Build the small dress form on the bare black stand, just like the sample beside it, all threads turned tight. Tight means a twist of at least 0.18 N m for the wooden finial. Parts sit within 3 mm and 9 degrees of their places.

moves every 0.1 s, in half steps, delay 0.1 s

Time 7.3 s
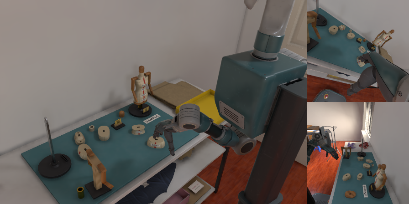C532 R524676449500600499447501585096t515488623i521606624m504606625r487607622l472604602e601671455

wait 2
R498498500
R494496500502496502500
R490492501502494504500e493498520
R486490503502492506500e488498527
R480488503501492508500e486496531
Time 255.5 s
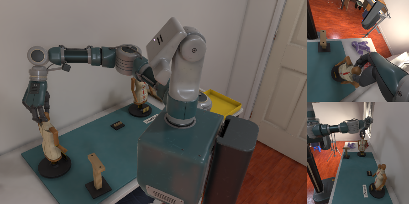C532 R409650455507598519471520406022t515530624i524567625m505568625r490540559l479540553e489601487

R498502496500610502500
R498502498500602502500e537466518
R498504498500592500500r500501499l500501499
R496504498500580500500e514464499
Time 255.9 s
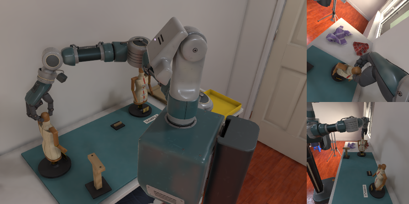C532 R409650455517598509416520450022t515530624i524566625m505568625r490541557l478541552e497594491

R496504498500570500500
R498506498502562498500r500502499l500501499
R498506500502556498500
R498506500502554498500e495472486
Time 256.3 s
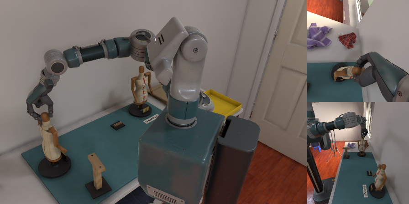C532 R409650454520598501403520488022t513529624i524565625m505567625r490543556l478542551e498589490

R498506500500554498500t507533486m500485494
R500506500500554498500
R500506502500554498500
R500506502502554498500t509534486i497487496e483478477
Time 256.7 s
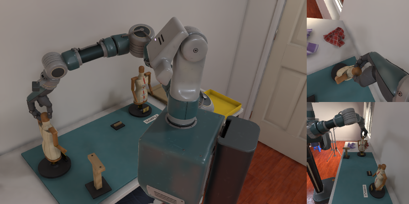C532 R409651454519598493406520529022t512529624i524564624m505567624r490543556l478542551e496583487

R500506500502554498500
R500506500500554496500
R500506502500554496500
R500506502500546498500t510534485
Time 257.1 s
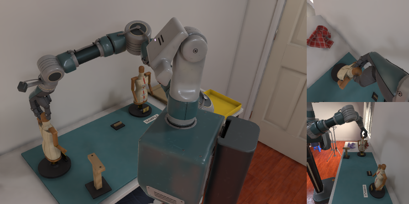C532 R408651454515598486424521562022t512529624i523564625m505567624r490543556l478542551e493579482

R502506500500534498500e485492483
R502506500500524498500
R500506500500520496500
R500506500500518496500
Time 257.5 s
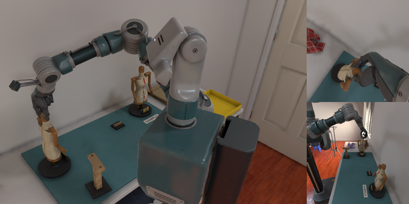C532 R408651454512598484437520575021t512529624i523564624m505567624r490543556l478542551e491577479

R502506500500518498500
R502506498500520498500t511535485i498488496
R502506498500520496500
R502506500498518496500
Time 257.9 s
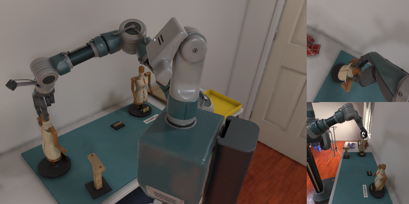C532 R408651454511598483446520582021t513529624i523564624m505567624r490543556l478542551e490577478

R502506500498518498500
R502506500500520498500
R502506498500520498500t511535484
R502506498498520498500
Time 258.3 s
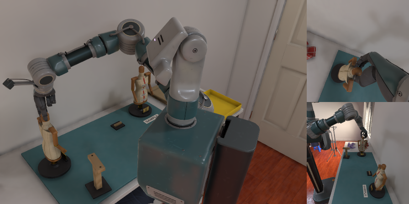C532 R408651454508598482456520588021t513529624i523563624m505567624r490543556l478542551e488576476

R502506500498520496500e489498487
R502506500498518496500
R502506498500518498500
R502506498500520498500
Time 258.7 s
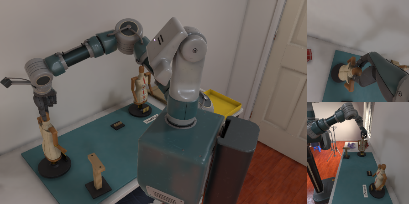C532 R408651454506598480468521592021t514529624i523563624m505567624r490543556l478542551e487575474

R502506498498520498500
R502506498498526498500
R502506500498540498500
R502506500498550496500
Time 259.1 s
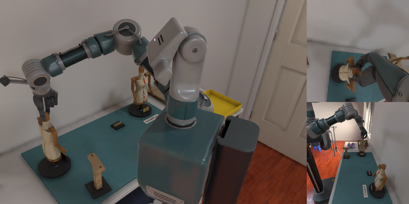C532 R408651455502598480488520597021t514529624i523563624m505567624r490543556l478542551e484576472

R502506498498554496500
R504506498498554498500
R500500498500488500500
Rt512535484m500486495
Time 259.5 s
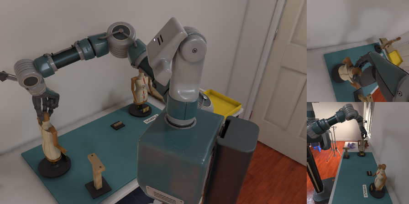C532 R408651455497598480516520597021t513529624i523563624m505567624r490543556l478542551e481577469

hold
hold
Rt507534485i498486495
R500500494498504500500e496498494
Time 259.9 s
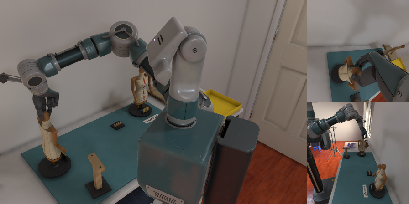C532 R408651455500598480501520598021t518530624i523565625m505567624r490543556l478542551e483577470

R502500494496516500500
R502498492496530498500
R502500494496540498500t506534485
R502502496498544498500e480522493
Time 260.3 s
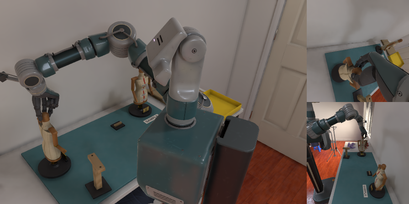C532 R408651454497598479515521597016t524533623i523563624m505567624r490543556l478542551e481577469

R504504496498546500500t493523489i499488496m500483494
R504504492498544500500t493511495i499490497
R505502490498540500500i499489497m500489496
R505500488500532498500t495512495i498487496m500491497
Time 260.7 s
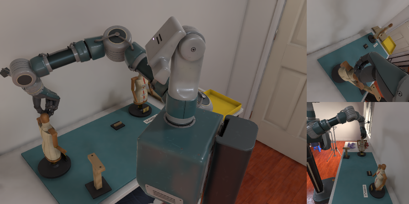C532 R408652456490598481548521585000t524552617i523559624m505555621r490543556l478542551e477581467

R505500490500518498500t496513494i498486495
hold
hold
R503500490498500500500
hold
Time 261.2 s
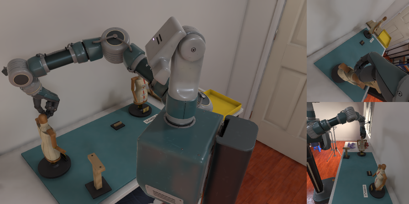C532 R408652456489598482555521581000t523553618i522560624m506552621r490543556l478542551e477581466

hold
hold
R502498496500500500500
hold
Rt497511493i499486495
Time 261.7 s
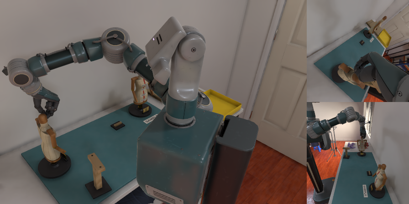C532 R408652456489598482555521581000t523553618i522560624m506552621r490543556l478542551e477581466

Rt496510492
Ri499487495
R501498492t496504496i499491497m500498499r499501498l500501499
R500498494t496501499i500493498m500500499l500501498
R500500498t497511494i499487495m500495497r499500499l500500499
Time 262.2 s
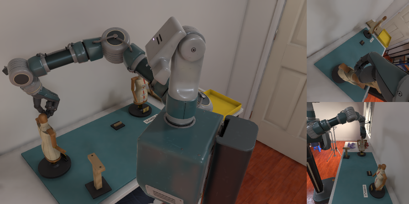C532 R408652457489598482555521581000t522552616i522559624m506552621r490544554l478543550e477581466

R502500498l501499501
R502500498t498513494i498486495m499494498r500500501
R500498498i498485494m499493497
R500498498
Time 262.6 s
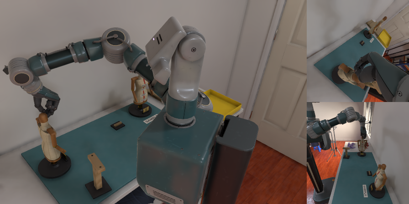C532 R408652458489598482555521580000t521553617i522559625m506552621r490543555l478542550e477582467

Rt498513493i499483493
R500498496t498514493m500494497
hold
Ri497482493
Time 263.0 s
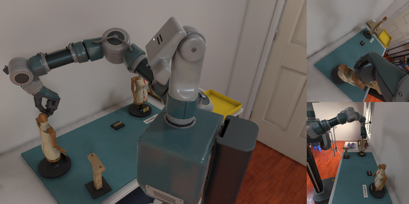C532 R408652458489598482555521581000t520554617i524560625m506549620r490544555l478542550e477582467

Rt499514492m499494497
R502498496
R506498498t498509495i497485495m499497499r500500499l500501499
R506498500t497502499i498489497m500501501r500501498l500501498
R506498498t496494502i499493498m501504502
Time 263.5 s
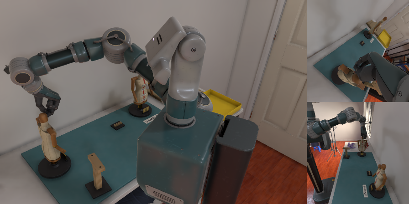C532 R408652459489598482555521581000t520554618i524560626m505549621r490544555l478543549e478582468

R506498498t495487504i499498500m501507503
R504498498t496491503i499497499m500503501r500499502l501499502
Rt498505498i498490497m500497499r500498504l501498504
Rt500518491i497484494m499489495
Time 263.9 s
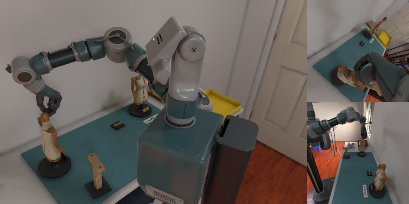C532 R409652460489598482556521580000t518548620i524558625m506555623r490543555l478542550e478581469

Rt501520489i497484493m499488494r500500501l500500501
Rr500501499
Rt502518490i496484492
R502498496i496484493
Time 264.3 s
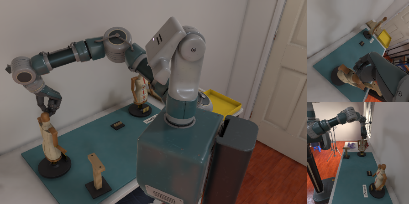C532 R409652460489598482555521580000t517553618i524556625m505550622r490543557l478542552e478581469

R500498498r500500499l501500499
R498498500
Rt499490506i501496500m502507504r500497510l501497508
hold
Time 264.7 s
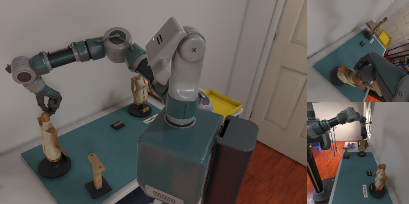C532 R409652460489598482555521581000t516553619i523557625m504549622r490543556l478542551e478582469

Ri500494500
R502496498t498492502i499497499m501502501r500500502
R502488498t498497500i499496498m500498499r500501498l500501499
R502476496t499499500i499496498m500497499r500500497l500501498
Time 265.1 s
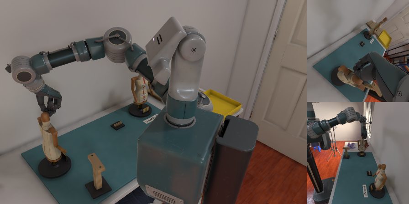C532 R409651461489598482555521581000t516546623i524555626m506554625r490540566l479539559e478581469

R502468494r500500497l501500497
R502464494m500498500r500500497l500500498
R502464496l500501498
R502468498r500501498
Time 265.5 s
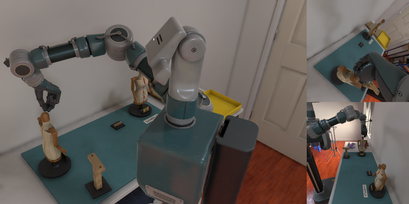C532 R409645460489598482555521581000t516546623i524555626m506553625r490540562l479539556e479579468

R500476498
R500484498
hold
R502498496
